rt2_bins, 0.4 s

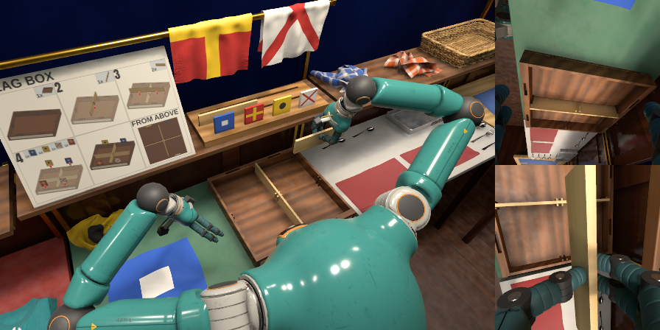R 383 -252 1152, 37 2 -93, 93 -2 37, 1, tips 0 0 140, 12 19 146, -12 19 146. L 360 177 1024, 15 -49 -86, 98 21 5, 126, tips 0 75 145, 12 -74 147, -12 -74 147. Base. Camera -167 324 1795, 61 -34 -71, -48 -88 2

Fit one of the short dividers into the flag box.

0 126 125 80 128 128 130 255 128 128 128 128 128 128 128 128 128 128 128 128 128 128 128 0 128 128 128 128 128 128 128 128 128 128 128 128
